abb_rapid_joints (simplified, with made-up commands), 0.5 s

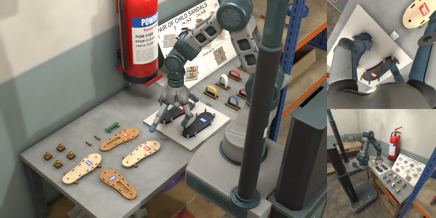R joints 74 -94 21 126 -1 33 22, 398 -49 75, 0 1 -100, 100 -3 0, 70, tips 0 -44 158, 124 0 138, 0 44 158, -124 0 138. Torso joints 592. Base. Camera -504 1022 1263, 52 -58 -63, -74 -67 0
MoveAbsJ [74.1,-94.2,20.5,126.4,-0.7,32.9,22.0], v10, fine, tool0;
g_MoveTo 69.6;
Set_thumb [0.0,-44.2,157.6];
Set_index [123.7,0.0,138.4];
Set_middle [0.0,44.4,157.7];
Set_ring [-124.0,0.0,137.8];
Set_torso [592.0];
Set_base [0.0,0.0,0.0];

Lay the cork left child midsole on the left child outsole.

MoveAbsJ [61.0,-91.9,31.7,106.4,-0.7,41.6,37.8], v300, fine, tool0;
g_MoveTo 69.4;
Set_index [124.0,0.0,138.9];
Set_middle [0.0,44.5,157.7];
Set_ring [-123.2,0.0,138.3];
